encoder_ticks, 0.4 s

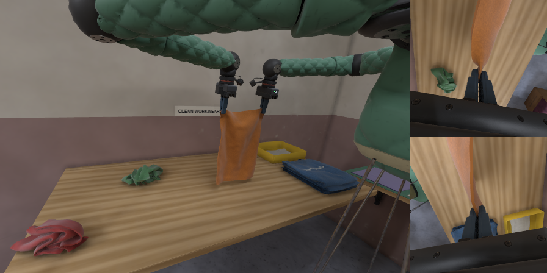R joints 90 35 -97 117 81 -83 -7, 667 -35 411, 9 0 -100, 100 0 9, 3. L joints 87 53 -94 122 80 -84 -20, 667 200 412, 9 0 -100, -100 0 -9, 4. Torso joints 938. Base. Camera -72 625 531, 87 -40 -28, -40 -91 7
3067,2448,948,3384,2967,1100,1969,3,3039,2650,979,3437,2958,1096,1818,4,938,0,0,2048

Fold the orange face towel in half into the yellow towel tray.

3071,2454,952,3376,2969,1099,1953,1,3042,2639,984,3423,2959,1092,1820,3,938,0,0,2048
